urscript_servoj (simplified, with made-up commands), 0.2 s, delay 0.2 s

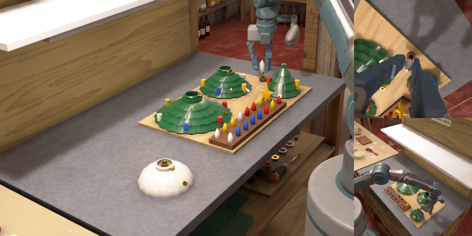R joints 26 51 64 0 65 -156, 658 -314 60, 0 -1 -100, -76 -64 1, 20. Torso joints 163. Camera -447 891 690, 72 -53 -45, -61 -79 -6
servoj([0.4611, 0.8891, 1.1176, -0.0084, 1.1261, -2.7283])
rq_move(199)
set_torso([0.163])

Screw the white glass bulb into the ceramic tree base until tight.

servoj([0.3694, 0.7148, 1.3265, -0.0055, 1.0844, -2.7760])
rq_move(255)
